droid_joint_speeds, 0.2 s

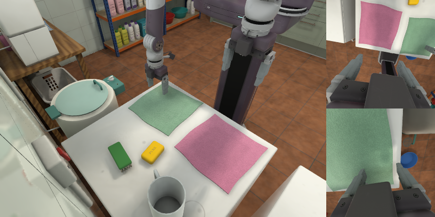R joints -9 61 24 84 11 10 -6, 443 -119 37, 0 3 -100, 8 -100 -3, 83. L joints 8 20 18 106 0 36 -8, 425 241 292, 0 0 -100, 0 -100 0, 94. Torso joints 892. Camera 902 435 637, -46 -52 -72, -73 69 -4

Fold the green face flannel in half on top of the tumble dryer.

[0.01, 0.04, 0.02, -0.03, 0.03, -0.03, -0.04, 0.12, 0.00, 0.00, 0.00, 0.00, 0.00, 0.00, 0.00, 0.00, 0.000]
